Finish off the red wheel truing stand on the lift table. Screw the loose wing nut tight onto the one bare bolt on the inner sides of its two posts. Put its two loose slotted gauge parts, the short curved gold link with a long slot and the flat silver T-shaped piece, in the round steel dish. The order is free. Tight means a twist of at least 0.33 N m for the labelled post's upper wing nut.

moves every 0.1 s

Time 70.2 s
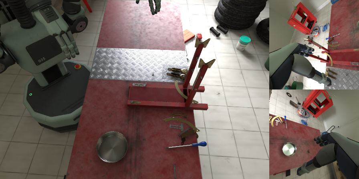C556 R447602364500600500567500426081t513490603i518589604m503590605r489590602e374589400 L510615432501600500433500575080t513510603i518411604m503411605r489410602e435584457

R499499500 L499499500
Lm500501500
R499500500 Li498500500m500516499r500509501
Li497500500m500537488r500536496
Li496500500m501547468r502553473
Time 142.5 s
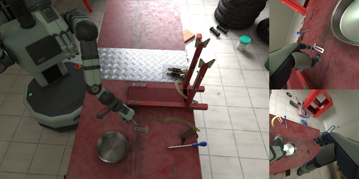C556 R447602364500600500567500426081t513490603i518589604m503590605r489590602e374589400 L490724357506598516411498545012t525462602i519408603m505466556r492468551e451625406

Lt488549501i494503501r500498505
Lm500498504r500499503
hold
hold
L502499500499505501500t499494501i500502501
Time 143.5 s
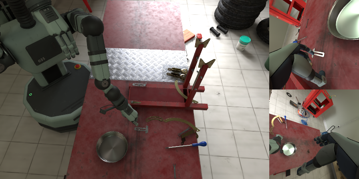C556 R447602364500600500567500426081t513490603i518589604m503590605r489590602e374589400 L494724355507599512425497566035t513493594i513425600m505464563r492467556e457623411

L510498496498519503500t501490496i501509491
L510498496498518503500t501491498i501509495
L510499497497518502500t501495499i501509499
L510500497497519502500t500498500i500505500
L511499496498519503500i500504500
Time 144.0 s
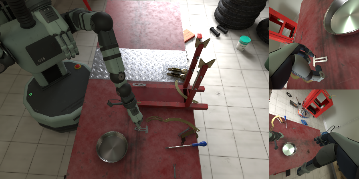C556 R447602364500600500567500426081t513490603i518589604m503590605r489590602e374589400 L499723353506600507451497587018t514482590i514439591m505464563r492467556e466624418

L511499495499518503500t500501500
L513500495498518502500t500499500
L513500494498519502500t500499499i501504499m500500499r500500499
L513502495498519503500t500499500i500500501m500499500r500499500
L510503496498518503500i500499500m500499500
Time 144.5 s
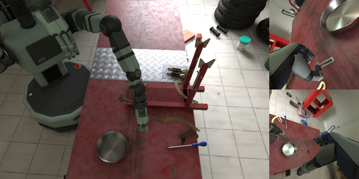C556 R448602364500600500567500426081t513490603i518589604m503590605r489590602e374589400 L506724350503600503483498599015t514481590i514442591m505463562r492466555e474631422

L508505498498518502500m500500501
L506507499498517502500
L503513500498512501500m500501500r500501500
L500516500
L499511500500501500500
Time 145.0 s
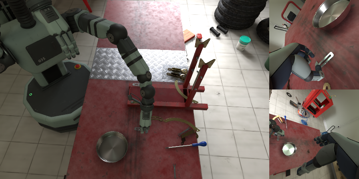C556 R448602364500600500567500426081t513490603i518589604m503590605r489590602e374589400 L509729349500600499507501600016t514481590i514441591m505464563r492466556e479643423

L499504500
hold
hold
L499500500
L499502499
L499504499
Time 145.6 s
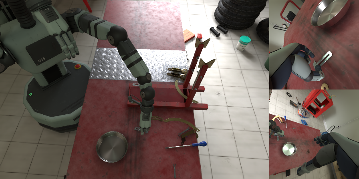C556 R448602364500600500567500426081t513490603i518589604m503590605r489590602e374589400 L508731348500600500507500600016t514481590i514441591m505464563r492467556e479644422

L498505499
L498505499500501500500
L499504499
L499504499
L498505499
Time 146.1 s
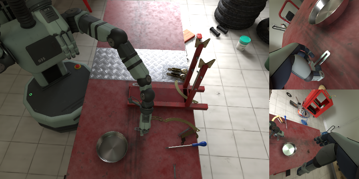C556 R448602364500600500567500426081t513490603i518589604m503590605r489590602e374589400 L508734348500600500508500600016t514481590i514441591m505464563r492467556e479647422

L499505500
L499504500
L499504500
L499505500
L500505500
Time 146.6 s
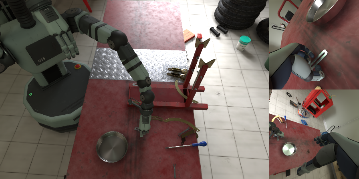C556 R448602364500600500567500426081t513490603i518589604m503590605r489590602e374589400 L508737348500600500508500600016t514481590i514441591m505464563r492467556e479650421

L499504500
L499499501i500500501
hold
Li499499501
Li499499501
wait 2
Lt500498500i500502501
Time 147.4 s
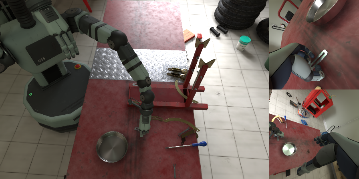C556 R447602364500600500567500426081t513490603i518589604m503590605r489590602e374589400 L508737348500600500508500600015t514481590i514441591m505464563r492467556e479650421

Lt501495500i501505500
hold
Li500505500
Lt500498500i500504500
Li501504501
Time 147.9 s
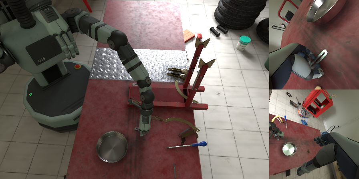C556 R448602364500600500567500426081t513490603i518589604m503590605r489590602e374589400 L508737348500600500508500600007t515476590i515447591m505464562r492467556e479650421

Lt500498500i501504500
Lt500497500i501504500
Lt500501500i499500500
Lt500498499i500503499m500500499r500500499
Lt500497498i500504498m500500497r500500497
hold
Lt501496498m500500497r500500497
Lm500500497r500500498
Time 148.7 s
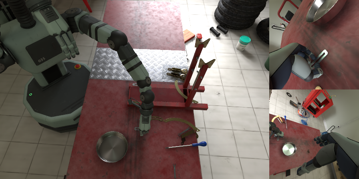C556 R448602364500600500567500426081t513490603i518589604m503590605r489590602e374589400 L508737348500600500508500600005t515475590i515450591m505464560r492467553e479650421

Lt500496499r500500498
L499501500m500500497r500500498
hold
hold
L499496500m500499499r500499499
L499493501
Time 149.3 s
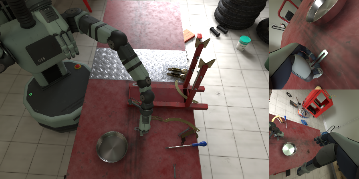C556 R448602364500600500567500426081t513490603i518589604m503590605r489590602e374589400 L508737348500600500508500600005t514475590i515450591m505464555r492466550e479650421

L500490500
L500487500
L499479500i501504498m500500499r500499499
L498470499
L491463494
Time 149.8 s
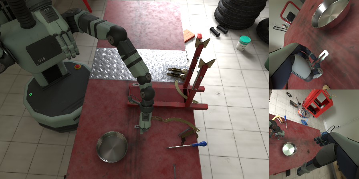C556 R448602364500600500567500426081t513490603i518589604m503590605r489590602e374589400 L508730348500600500508500600006t514475591i515450591m505463554r492465549e479642422

L482463488
L470474481
L462488475
L458497472
L458499472
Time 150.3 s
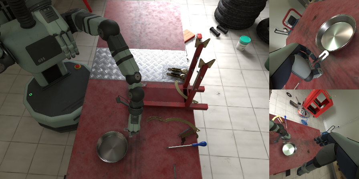C556 R447602364500600500567500426081t513490603i518589604m503590605r489590602e374589400 L493718338500600500508500600005t514475591i515450591m505463554r492465548e471633417

L457500472
L459503473
L466515477
L475527483500500499500
L486530491
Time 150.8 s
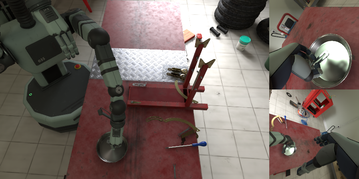C556 R447602364500600500567500426081t513490603i518589604m503590605r489590602e374589400 L474724325500600500508500600005t514475591i515450591m505463554r492465548e461637407

L495523497
L500512501
L500504501
hold
hold
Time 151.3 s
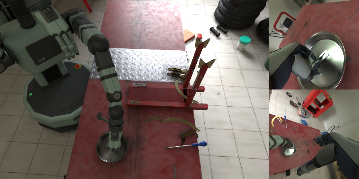C556 R447602364500600500567500426081t513490603i518589604m503590605r489590602e374589400 L473731324500600500508500600005t514475591i515450591m505463554r492465548e460642406

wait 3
L500502500
L500504500
L499505501
L499504501
L499504501
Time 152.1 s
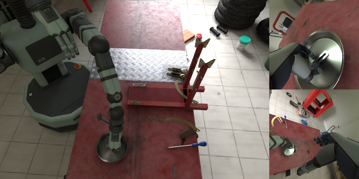C556 R447602364500600500567500426081t513490603i518589604m503590605r489590602e374589400 L473733324500600500508500600005t514475591i515450591m505463554r492465548e461644405

L500505500
L500505500
L499499501
hold
hold
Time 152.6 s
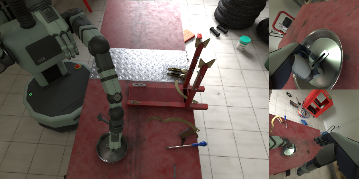C556 R447602364500600500567500426081t513490603i518589604m503590605r489590602e374589400 L473733324500600500508500600006t514475590i515450591m505463554r492465548e461645405

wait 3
Lt500497499i500503499
Lt500499500i500501500
Lt500501500i500499500
hold
Lt500502500i500498500
Lt500504500i499495500m500500503r500501503
L500499500t500506501i499492500m500500505r500501504
Lt500504500m500500505r500501505
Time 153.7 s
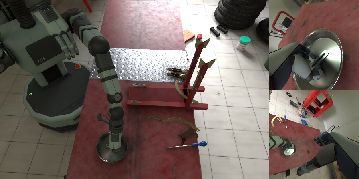C556 R447602364500600500567500426081t513490603i518589604m503590605r489590602e374589400 L473733324500600500508500600012t514479591i515445592m505463557r492466551e461645405

Lm500500505r500501504
hold
Lr500500502
Lm500500501
Lm500500501
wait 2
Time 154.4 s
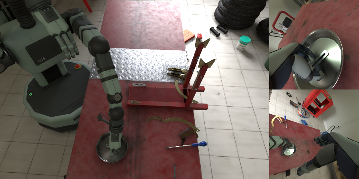C556 R447602364500600500567500426081t513490603i518589604m503590605r489590602e374589400 L473733324500600500508500600016t514481590i514441592m505463562r492466555e461645405

L499485501t500502500i500498500
L500471501
L503458503
L508456507500500501500
L520467516
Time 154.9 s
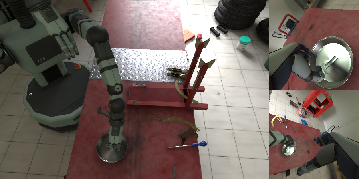C556 R447602364500600500567500426081t513490603i518589604m503590605r489590602e374589400 L476717326500600500508500600019t514482590i514439592m505463562r492466555e461633408

L532483526
L539495532
L539500533
L539503533500498500500
L539506532500496500500
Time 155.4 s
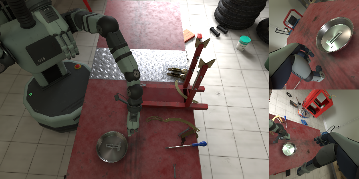C556 R448602364500600500567500426081t513490603i518589604m503590605r489590602e374589400 L496716342500600500506500600019t514483590i514439592m505463562r492466555e471629419

L539508532500495500500
L539510532500494500500
L539511532500494500500
L538512532501494500500
L535516530501494500500
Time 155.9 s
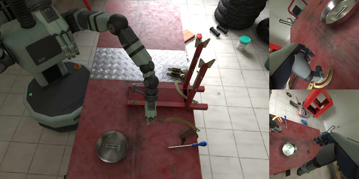C556 R448602364500600500567500426081t513490603i518589604m503590605r489590602e374589400 L517722359499600500495500600019t514483590i514439592m505463562r492466555e480633428

L532519527500494500500
L520522518
L508521507
L500513501
hold
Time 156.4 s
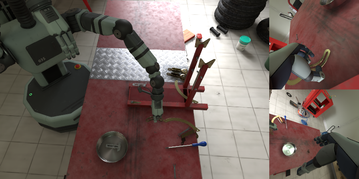C556 R448602364500600500567500426081t513490603i518589604m503590605r489590602e374589400 L524731364499600500491500600019t514483590i514439592m505463562r492466555e485642431

hold
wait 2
L500501499
L500503499500502499500
L500505500
L501504500500503499500
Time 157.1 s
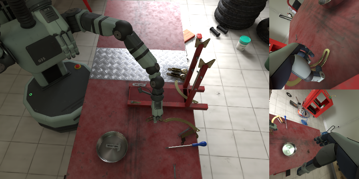C556 R448602364500600500567500426081t513490603i518589604m503590605r489590602e374589400 L524732364500600500493500600019t514483590i514439592m505463562r492466555e485644431

L501504499
L501504499500502500500
L500505500500502500500
L500504500
L499504500
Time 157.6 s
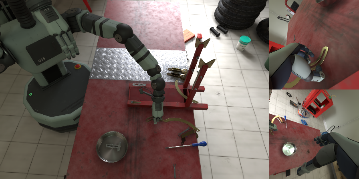C556 R448602364500600500567500426081t513490603i518589604m503590605r489590602e374589400 L525735364500600500497500600019t514483590i514439592m505463562r492466555e486648431

L500504500
L500504500
L499505501
L499505501
L499499500i499500500
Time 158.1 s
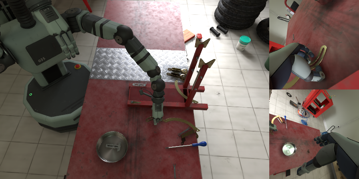C556 R447602364500600500567500426081t513490603i518589604m503590605r489590602e374589400 L525737364500600499497501600019t514483590i514439591m505463562r492466555e486650430

L499498501i499499501
hold
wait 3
Lt500499500i500501500
Lt500495500i500504500
Li500505500
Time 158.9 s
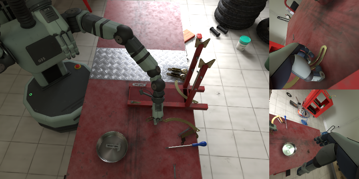C556 R448602364500600500567500426081t513490603i518589604m503590605r489590602e374589400 L525737364500600500497500600017t514481590i514440591m505463562r492466555e486650430

Li500505500
Lt500498500i500505500
Li500505500
Lt500498500i500505500
Lt500503500i501505500
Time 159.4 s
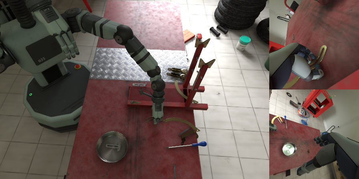C556 R448602364500600500567500426081t513490603i518589604m503590605r489590602e374589400 L525737364500600500497500600009t514477590i515447592m505463562r492466555e486650431

Lt500501500i500501500
L499500501t500497499i500502499m500500499r500500499
Li500502498m500500497r500500497
L499500500t501495499i501504498
Lm500500497
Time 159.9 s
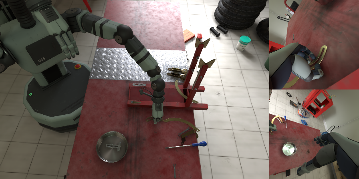C556 R447602364500600500567500426081t513490603i518589604m503590605r489590602e374589400 L525737364500600500497500600009t514477591i515448592m505463560r492466553e486650431

L499501500m500500497r500500498
Lr500500498
hold
Lm500500497r500500498
L499500500
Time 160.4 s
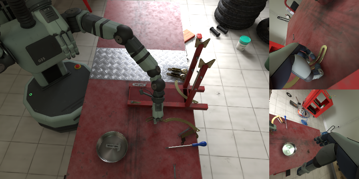C556 R447602364500600500567500426081t513490603i518589604m503590605r489590602e374589400 L525737364500600500497500600009t515477591i515448592m505463556r492466550e486650431

hold
Lt500497498r500499499
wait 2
L499496500
L498493500
L499489500
